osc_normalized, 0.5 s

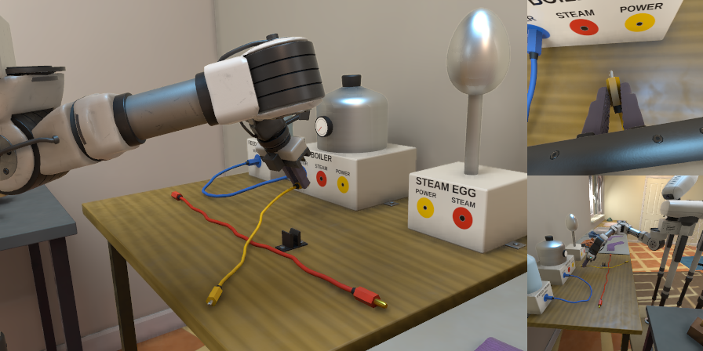R 766 222 76, 52 20 -83, 35 -93 0, 15. Base. Camera 301 -708 345, 36 90 -24, 92 -38 -5

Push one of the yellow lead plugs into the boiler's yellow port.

[0.257, -0.127, -0.054, -0.001, 0.006, -0.245, 1.00, 0.000, 0.000, 0.000]
